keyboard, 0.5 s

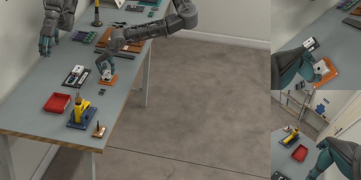R -344 831 1492, 0 100 0, -22 0 -98, 96, tips 15 -12 123, 21 106 124, 4 106 125, -13 107 122. L -103 1029 1611, 21 97 -7, 95 -22 -23, 24, tips 15 -19 124, 15 -71 125, 6 -45 63, -10 -42 56. Base. Camera 1869, 2 57 82, 100 -4 0

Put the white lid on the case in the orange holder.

L> d3 f3 i3 j12 x15
